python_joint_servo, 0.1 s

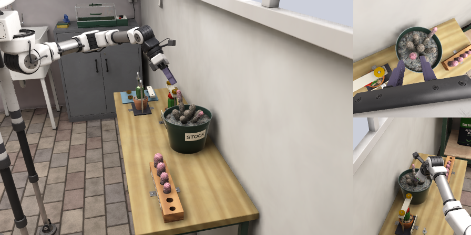R joints -46 90 78 105 98 66 -47, 826 -139 1000, 45 -41 -79, -30 -91 30, 36. Torso joints 613. Camera 565 -1343 1455, 20 87 -45, 97 -22 0
arm.servo_j([-0.807, 1.573, 1.357, 1.831, 1.706, 1.147, -0.828])
arm.gripper.move(0.036)
torso.move(0.613)

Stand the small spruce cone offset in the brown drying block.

arm.servo_j([-0.806, 1.565, 1.362, 1.823, 1.707, 1.141, -0.822])
